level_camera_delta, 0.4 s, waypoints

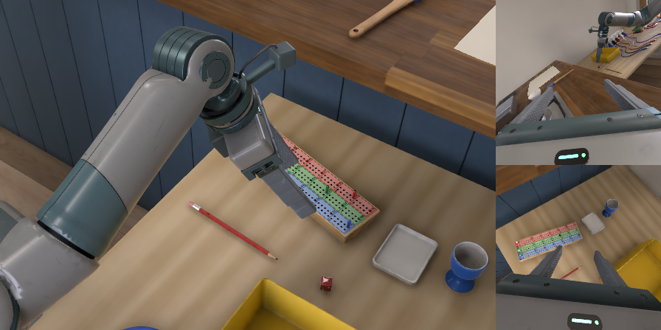R 73 658 593, 49 86 11, 21 0 -98, 80. L -47 477 1104, 50 29 -82, -85 34 -40, 128. Camera 797, 1 72 69, 100 -1 0

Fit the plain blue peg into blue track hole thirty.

done
